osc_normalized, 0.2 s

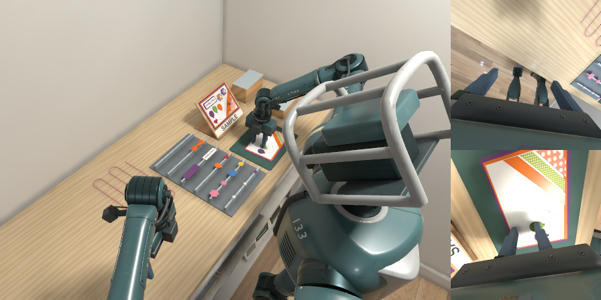R 294 -522 14, 0 1 -100, -96 27 1, 34. L 402 111 229, 0 0 -100, 0 -100 0, 110. Base. Camera 173 420 920, 18 -68 -71, -96 -29 2

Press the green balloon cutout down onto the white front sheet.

[0.004, -0.001, 0.067, 0.000, 0.000, 0.000, 0.38, 0.000, 0.000, 0.000, 0.000, 0.000, 0.000, -1.00, 0.000, 0.000, 0.000]
